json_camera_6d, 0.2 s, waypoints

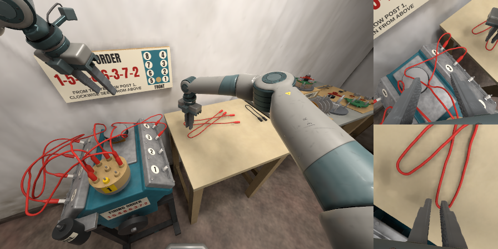R 14 11 772, 0 76 65, 75 43 -50, 17. L -300 -127 465, 9 37 92, 98 13 -15, 56. Base. Head 0 40. Camera 573, 0 -76 -65
{"right": {"position": [0.014, 0.011, 0.772], "rotation": [0.662, -0.485, 0.571, 0.750, 0.431, -0.503], "gripper": 0.017}, "left": {"position": [-0.300, -0.127, 0.465], "rotation": [0.181, -0.920, 0.348, 0.979, 0.134, -0.154], "gripper": 0.056}, "base": [0.000, 0.000, 0.000], "head": [-0.001, 0.700]}

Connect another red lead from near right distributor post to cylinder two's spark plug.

{"right": {"position": [0.019, 0.035, 0.790], "rotation": [0.662, -0.485, 0.571, 0.749, 0.430, -0.503], "gripper": 0.017}, "left": {"position": [-0.300, -0.127, 0.465], "rotation": [0.182, -0.919, 0.349, 0.979, 0.136, -0.153], "gripper": 0.056}, "base": [0.000, 0.000, 0.000], "head": [0.000, 0.699]}
